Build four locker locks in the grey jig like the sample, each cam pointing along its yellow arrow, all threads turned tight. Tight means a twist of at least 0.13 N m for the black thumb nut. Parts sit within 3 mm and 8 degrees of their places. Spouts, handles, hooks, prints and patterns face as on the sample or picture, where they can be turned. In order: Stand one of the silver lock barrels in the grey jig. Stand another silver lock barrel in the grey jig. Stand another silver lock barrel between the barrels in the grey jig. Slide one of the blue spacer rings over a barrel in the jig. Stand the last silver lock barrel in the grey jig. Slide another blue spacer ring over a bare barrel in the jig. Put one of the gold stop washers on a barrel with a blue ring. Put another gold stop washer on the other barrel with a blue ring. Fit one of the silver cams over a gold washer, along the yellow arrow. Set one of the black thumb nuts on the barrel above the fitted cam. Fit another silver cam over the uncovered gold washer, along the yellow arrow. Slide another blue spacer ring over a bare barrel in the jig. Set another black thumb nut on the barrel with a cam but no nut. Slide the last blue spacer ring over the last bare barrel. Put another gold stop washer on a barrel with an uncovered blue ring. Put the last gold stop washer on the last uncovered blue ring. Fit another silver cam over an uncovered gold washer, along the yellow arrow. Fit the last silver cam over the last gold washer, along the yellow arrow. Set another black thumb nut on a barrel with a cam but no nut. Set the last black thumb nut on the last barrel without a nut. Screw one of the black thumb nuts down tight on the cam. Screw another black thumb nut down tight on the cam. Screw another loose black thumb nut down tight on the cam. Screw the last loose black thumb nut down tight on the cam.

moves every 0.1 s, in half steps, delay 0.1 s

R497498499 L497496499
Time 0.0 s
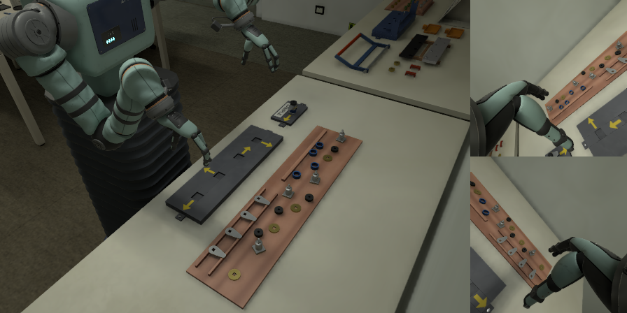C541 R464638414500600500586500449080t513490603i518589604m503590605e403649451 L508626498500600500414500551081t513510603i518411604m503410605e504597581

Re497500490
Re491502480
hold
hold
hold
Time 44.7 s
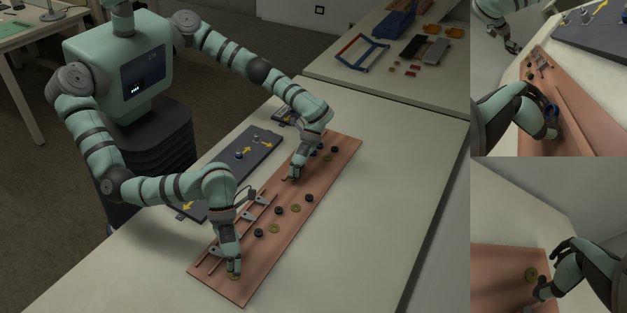C541 R488687371500600500515500401023t514515591i514564592m506536562e415663416 L536699455500600500550500586014t514480591i515444592m505464562e511650536

Lt500497498i501503498m500500498
Lt500495498i501505498m500500497
Lm500500497
L498490501t500495499i500507498m500500497
L497480502m500500497
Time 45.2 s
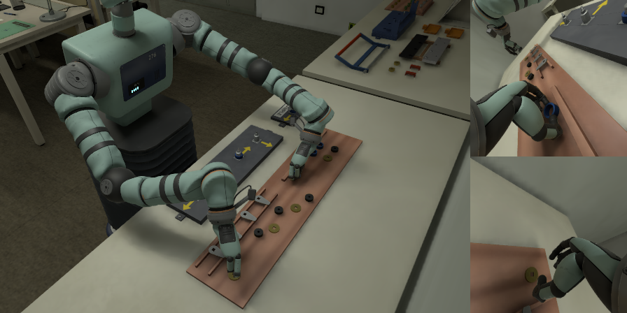C541 R488687371500600500515500401023t514515591i514564592m506536562e415663416 L536698455500600500550500586012t514478590i515445591m505464559e511650535

L497464502t500495498i501507498
L491452501m500500497
L475442496
L453438490
L430450483m500499498
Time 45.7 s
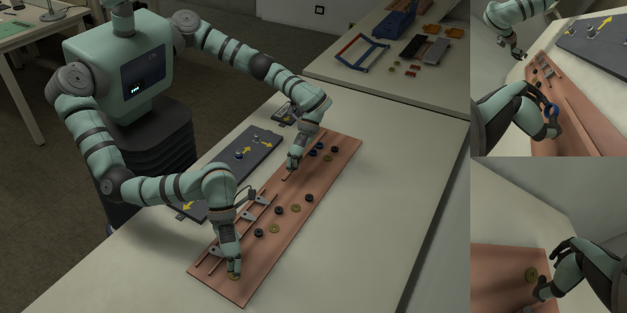C541 R488687371500600500515500401023t514515591i514564592m506536562e415663416 L530686454500600500550500586011t514478591i515445592m505464555e514647538

L411468478
L405484477
L403494476
L400496475
L400496475
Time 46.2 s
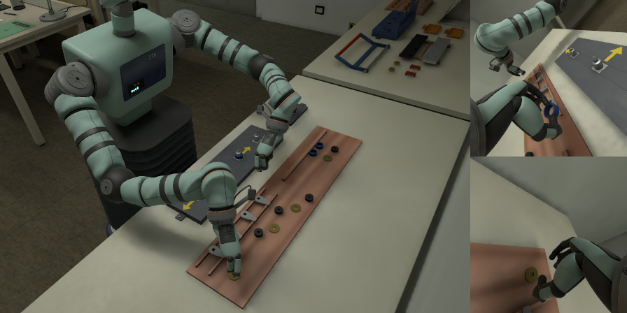C541 R488687371500600500515500401023t514515591i514564592m506536562e415663416 L505682447500600500550500587012t514478591i515445592m505463553e512649537

L403496476
L403498476
L403498476
L403496476
L409498479
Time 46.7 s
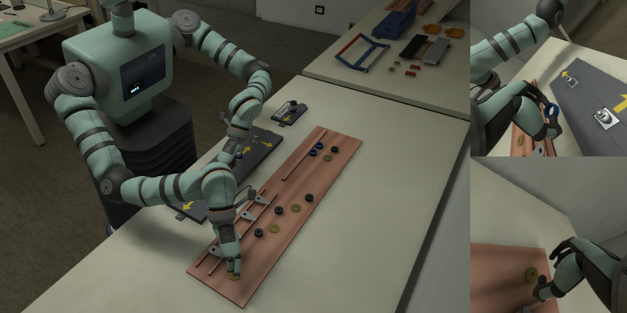C541 R488687371500600500515500401023t514515591i514564592m506536562e415663416 L478682439500600500550500586012t514478591i515445592m505463553e507650528

L419500480
L434502485
L450502490
L468504493
L485508497
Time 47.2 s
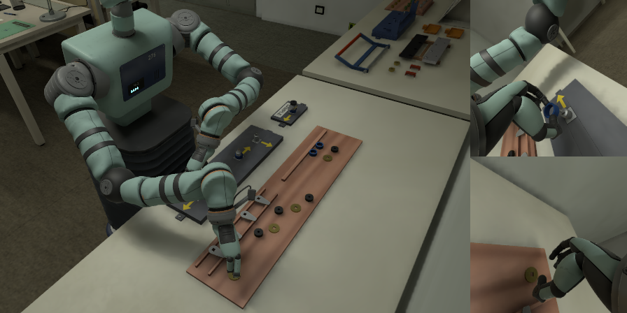C541 R488687371500600500515500401023t514515591i514564592m506536562e415663416 L461683434500600500550500586012t514478591i515445592m505463553e501651520

L494504501
hold
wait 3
L500496504
hold
hold
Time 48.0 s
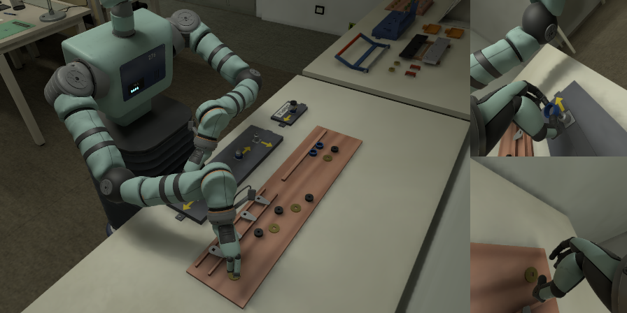C541 R488687371500600500515500401023t514515591i514564592m506536562e415663416 L461684434500600500550500586012t514478591i515445592m505463553e501652520

hold
L499506503
L502516503499500498500
L502518503
L500518504497500499500
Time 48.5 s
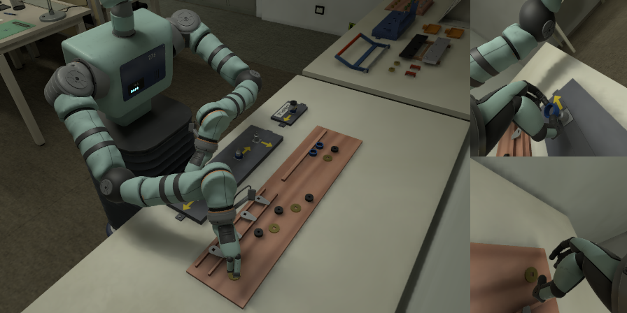C541 R488687371500600500515500401023t514515591i514564592m506536562e415663416 L461687434501600500550500586012t514478591i515445592m505463553e500654521

L499514503
L499508503499500498500
L499504503
L499502503
L499504503
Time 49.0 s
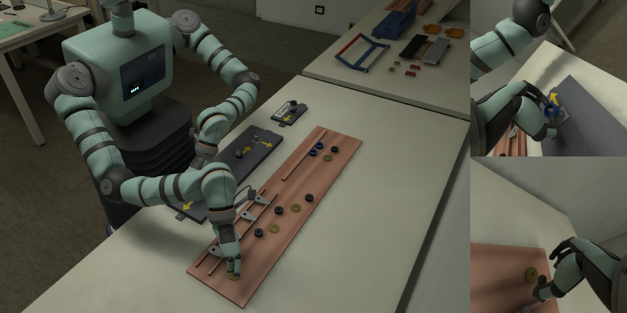C541 R488687371500600500515500401023t514515591i514564592m506536562e415663416 L461690434501600499550500586012t514478591i515445592m505463553e500656522

L499508503
L499516503
L499522503
L499518503
L501510502
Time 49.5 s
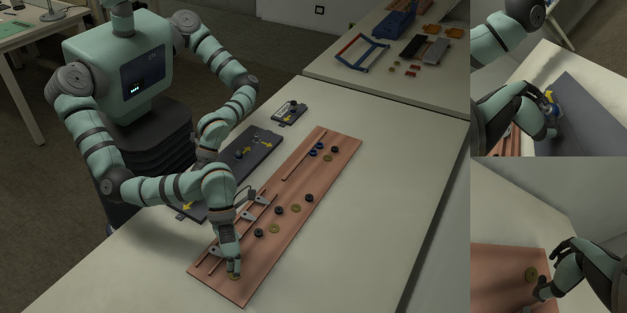C541 R488687371500600500515500401023t514515591i514564592m506536562e415663416 L461696435501600499550500586012t514478591i515445592m505463553e498658523

hold
L499498503
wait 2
Lt500496499i501506498m500500499
Lt500499499i500502499m500500499
Lt500501500i500499500m500500501
Lt500502500m500500501
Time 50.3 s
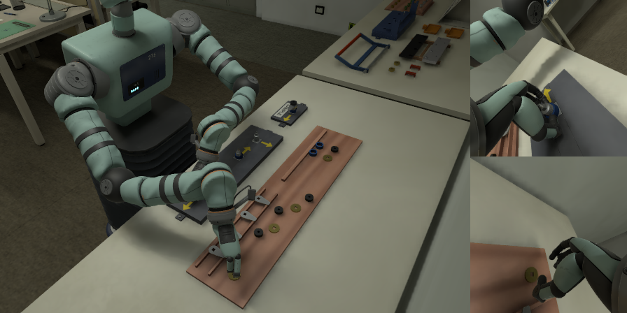C541 R488687371500600500515500401023t514515591i514564592m506536562e415663416 L461696434501600499550500586012t514478591i514444592m505463553e498659523

Lt500502500i500498500
Lt500503500i500498500
Lt499504500i499496500
Lm500500501
Lt500501500m500501504
Lm500501506
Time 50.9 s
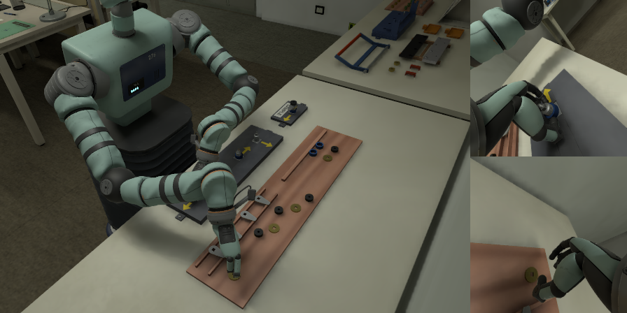C541 R488687371500600500515500401023t514515591i514564592m506536562e415663416 L461696434501600499550500586020t513483591i514440592m505463554e498659523

Rt499498500i499502500 L499494503m500501506
L499482503m500500504
L499468503
L501452502m500500502
L510442501t500502500i500497500
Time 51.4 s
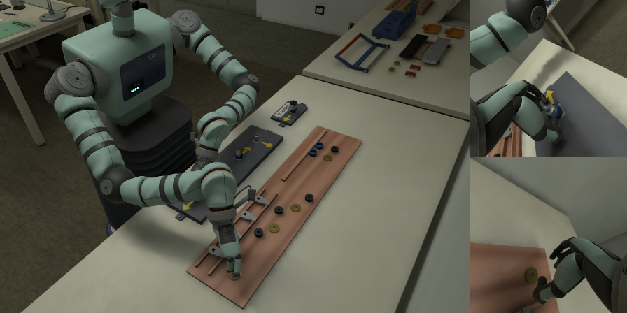C541 R488687371500600500515500401025t513513591i513565592m506536562e415663416 L461692434501600499550500586019t514483591i514439592m505464561e500655522

L535452496500494500500t500504500i500495500m500500501
R500494504 L562468492500484500500
R502494503 L585482487500474500500
L595490484500466500500
R500496504 L599494484500458500500
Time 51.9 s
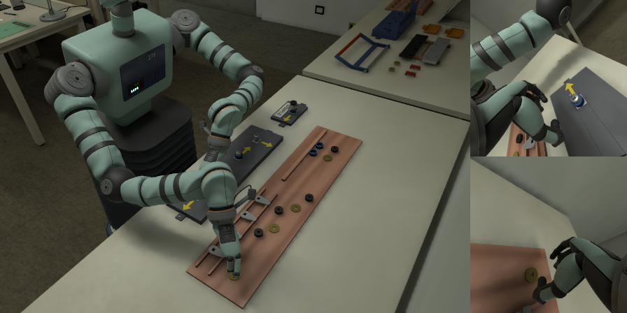C541 R488687371500600500515500401025t513513591i513565592m506536562e415663416 L477683432501600499537500593025t514487591i514434592m505464562e504649523

R500496504 L599496484500454500500
L599498484500452500500
R499496503 L599498484500452500500
L599496484499452498500
R499496503 L598498485499450498500
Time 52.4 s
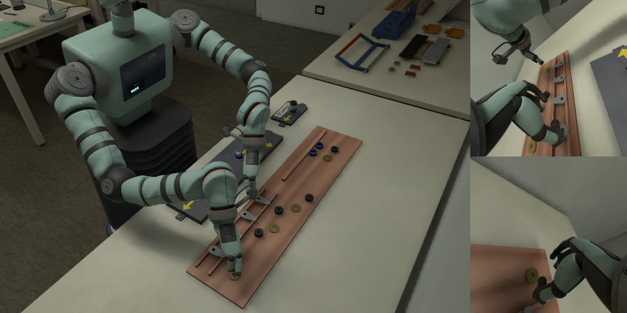C541 R489687371500600500515500401025t513513591i513565592m506536562e415663416 L505683426500600500494500600025t514487591i514434592m505464562e506645522

L590502484499452498500
R499498503 L581506488499454498500
L564510491499458498500
R499496503 L549514492500462500500
L530514496499474498500
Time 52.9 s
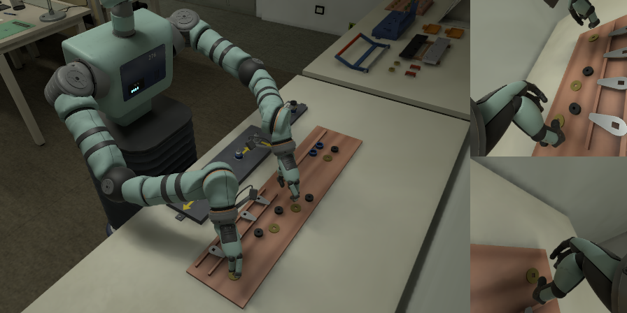C541 R489687371500600500515500401025t513513591i513565592m506536562e415663417 L527685422499600501453499588025t514487591i514434592m505464562e501641515

L512512500499484498500
L504506502
hold
hold
hold
